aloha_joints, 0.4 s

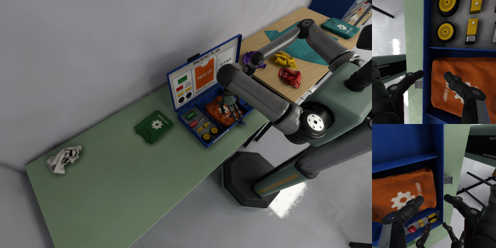R joints 99 21 -123 100 -43 29 -3, 425 -11 129, -36 33 -87, -92 2 39, 39, tips 0 -29 145, 23 103 129, 0 28 147, -23 100 131. L joints 102 15 -126 96 -72 27 -18, 429 145 130, -37 17 -91, 93 -3 -38, 39, tips 0 29 145, 23 -103 129, 0 -28 147, -23 -103 129. Torso joints 798. Base. Camera 129 796 1053, 38 -36 -85, -65 -76 3
[1.785, 0.270, -2.196, 1.682, -1.251, 0.475, -0.323, 0.31, 0.000, 0.029, 0.145, 0.023, -0.103, 0.129, 0.000, -0.028, 0.147, -0.023, -0.103, 0.129, 1.734, 0.362, -2.148, 1.740, -0.755, 0.498, -0.056, 0.31, 0.000, -0.029, 0.145, 0.023, 0.103, 0.129, 0.000, 0.028, 0.147, -0.023, 0.100, 0.131, 0.798, 0.000, 0.000, 0.000]

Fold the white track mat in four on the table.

[1.805, 0.290, -2.195, 1.722, -1.238, 0.446, -0.346, 0.36, 0.000, 0.033, 0.145, 0.023, -0.103, 0.129, 0.000, -0.032, 0.147, -0.023, -0.103, 0.129, 1.756, 0.358, -2.147, 1.761, -0.769, 0.478, -0.048, 0.35, 0.000, -0.032, 0.145, 0.023, 0.103, 0.129, 0.000, 0.032, 0.147, -0.023, 0.104, 0.128, 0.798, 0.000, 0.000, 0.000]
